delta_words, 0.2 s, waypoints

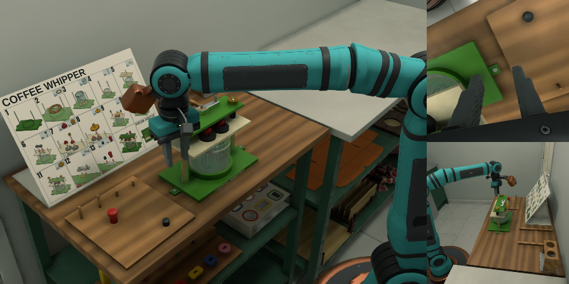R -86 686 909, 1 100 0, -81 1 -59, 34. Base. Camera 847, 0 58 82, 100 0 0

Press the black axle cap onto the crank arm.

R left 16 down 56 near 42 tipnear 1 ccw 15
